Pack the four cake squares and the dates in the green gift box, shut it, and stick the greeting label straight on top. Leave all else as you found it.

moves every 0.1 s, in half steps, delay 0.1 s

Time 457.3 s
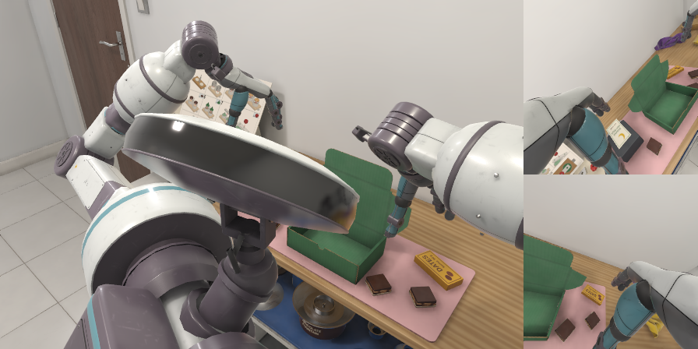C532 R575628407500600500590500544119t521486652i530630654m506630655e610578296 L492615486499600500411499455119t521514652i530370654m506370654e381633477

hold
B496501505
B486504518
B473507535
B461510551
B452512562
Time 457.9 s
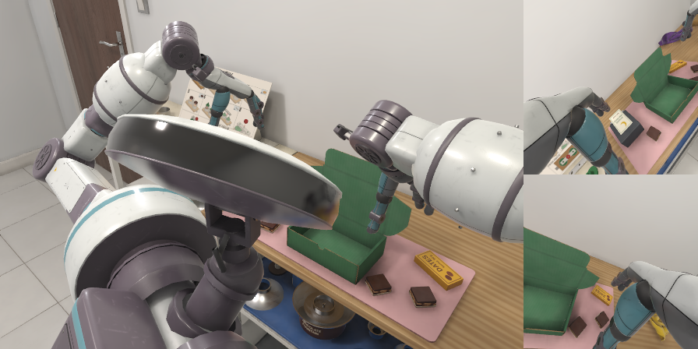C532 R558629416500600500585500552119t521486652i530630654m506630655e602578308 L468616487498600499415498447119t521514652i530370654m506370654e358633468

B447513568
B447513568
B452511563
B461509552
B472507537
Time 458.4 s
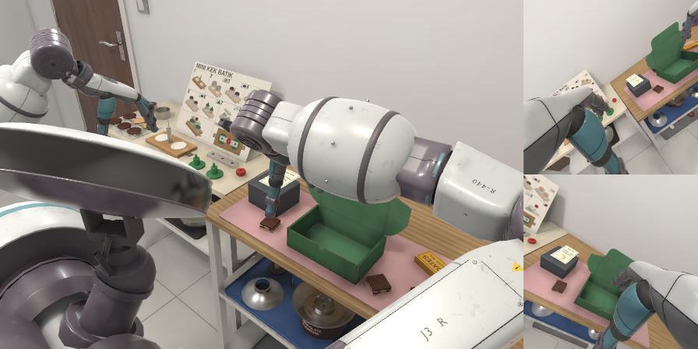C532 R506628430501600500571499571119t521486652i530630654m506630655e575578336 L402615478500600499430500429119t521514652i530370654m506370654e300633434

B485504519
hold
hold
hold
hold
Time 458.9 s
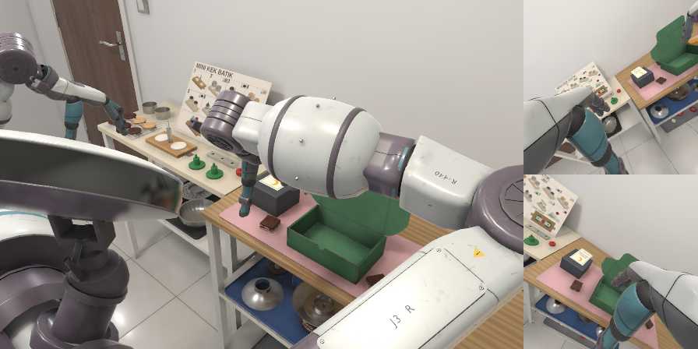C532 R501629431500600500569500573119t521486652i530630654m506630655e571578339 L395616476499600499432499427119t521514652i530370654m506370654e293633429

hold
hold
hold
hold
hold
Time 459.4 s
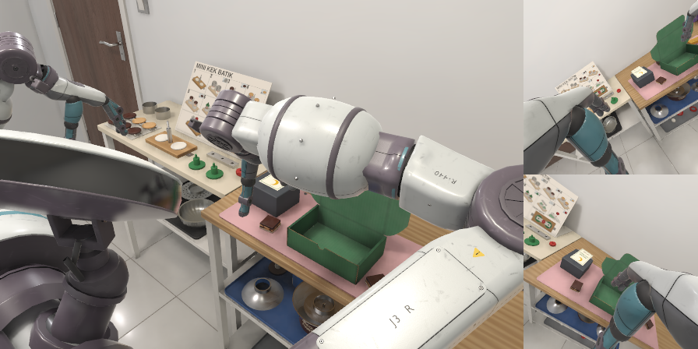C532 R500628431500600500568500573119t521486652i530630654m506630655e571578339 L394615475499600499432499426119t521514652i530370654m506370654e293633428

hold
E497499
E479493
E448483
E415472
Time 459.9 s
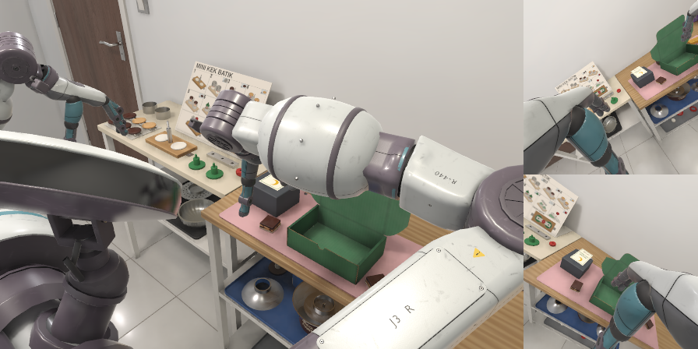C532 R500628431500600500568500573119t521486652i530630654m506630655e571578339 L394615475499600499432499427119t521514652i530370654m506370654e293633428

E395465
E396465
E417472
hold
hold
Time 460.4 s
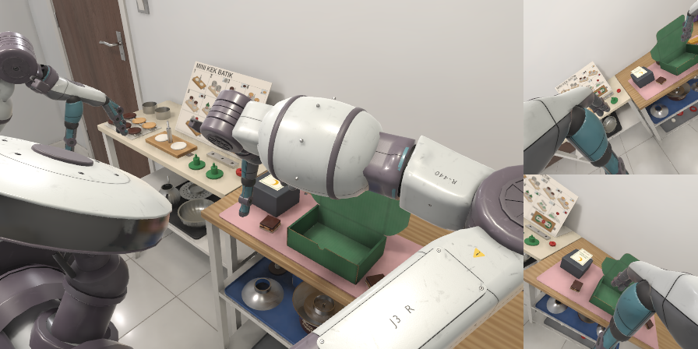C532 R500628431500600500568500573119t521486652i530630654m506630655e571578339 L394615475499600499432499427119t521514652i530370654m506370654e293633428

hold
hold
hold
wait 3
Li498500500m500515500
Li495500500m500547489
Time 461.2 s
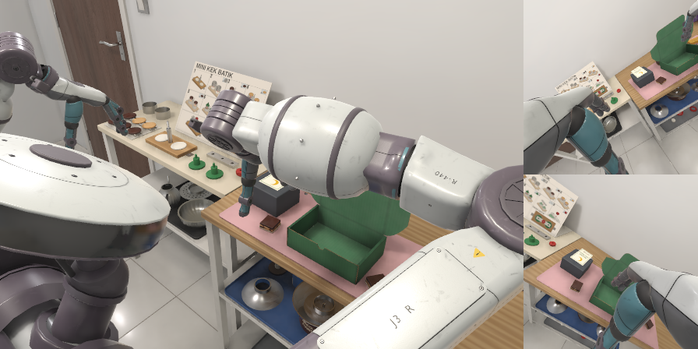C532 R500628431500600500568500573119t521486652i530630654m506630655e571578339 L394615475499600499432499427119t521514652i529370654m506374655e293633428

Li493500499m502567461
Li494500499m503554442
Lm503525454
hold
Lm500501494
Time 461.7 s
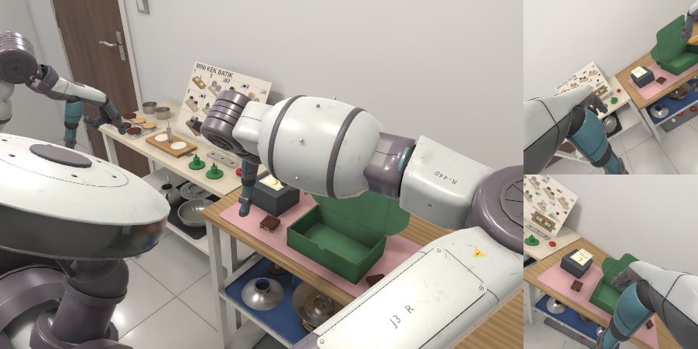C532 R500628431500600500568500573119t521486652i530630654m506630655e571578339 L394615475499600499432499426085t521514652i522371653m509445594e293633428

hold
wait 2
L503502500500502500500
L506502500500504500500
L510504499499506499500
L511506498499506499500
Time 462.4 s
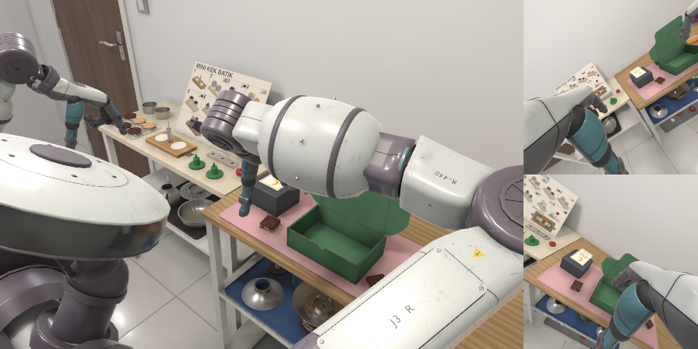C532 R500628431500600500568500573119t521486652i530630654m506630655e571578339 L395616475500600499430499428085t521514652i522371653m509446593e293633429

L516506496499508499500e508504509
L519506496499512499500e508510512
L524510497499514496500e507506507
L527512497499516496500e507506507
L530510494499518496500e511504512
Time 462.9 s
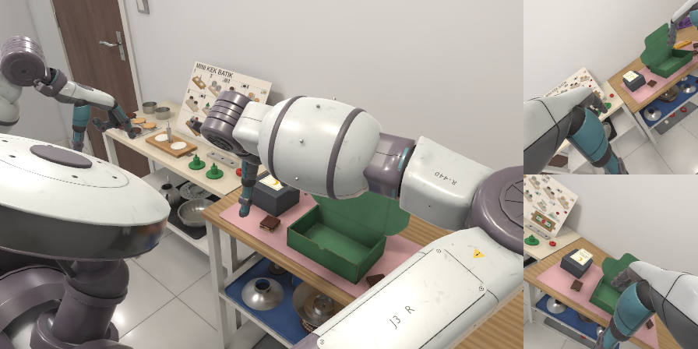C532 R500628431500600500568500573119t521486652i530630654m506630655e571578339 L401618474501600498423500436085t521514652i522371653m509446593e295634431

L531512493499518496500e512506513
L534512493499520496500e509508513
L539512492497522494500e509508513
L540512490497522494500e511508515
L541512489498524491500e512506513
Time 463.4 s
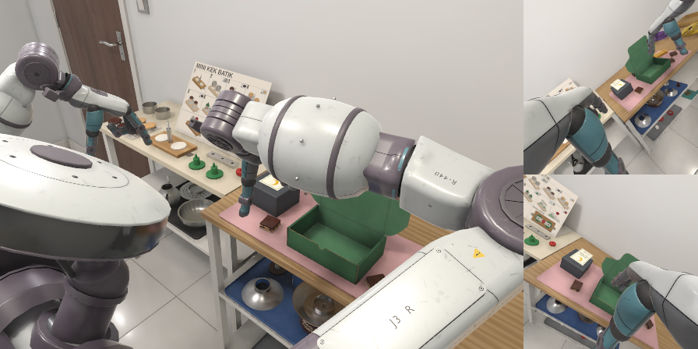C532 R500628431500600500568500573119t521486652i530630654m506630655e571578339 L410621472505600496412502452085t521514652i522371653m509446593e298636435

L543512488498524491500e515506516
L544512486498524491500e516504518
L546510485499526490500e515502516
L547512483499526490500e515504516
L549510482498526489500e516504518
